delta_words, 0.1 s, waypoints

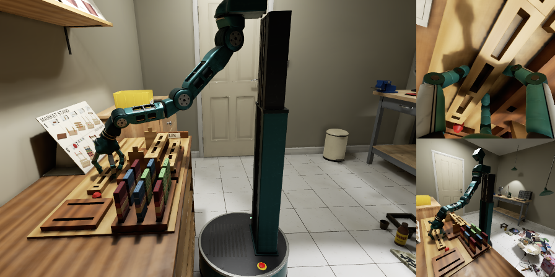R -429 443 902, 0 100 0, 100 0 4, 69, tips 0 -43 153, 37 22 152, -37 22 152. Base. Camera 472, -1 32 95, 100 3 0

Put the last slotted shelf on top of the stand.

R right 0 tipaway 0 close 17t500513501i493496500m507496500 B500500500
